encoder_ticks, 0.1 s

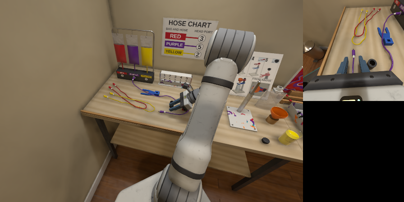R joints 50 33 116 -127 -65 -148, 452 -217 60, 40 65 -65, 86 -51 1, 32. Torso joints 414. Base. Camera -2 117 649, 65 -29 -70, -41 -91 0
2618,2418,3368,602,1310,368,32,414,0,0,2048

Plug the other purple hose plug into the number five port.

2607,2424,3373,614,1322,362,32,414,0,0,2048
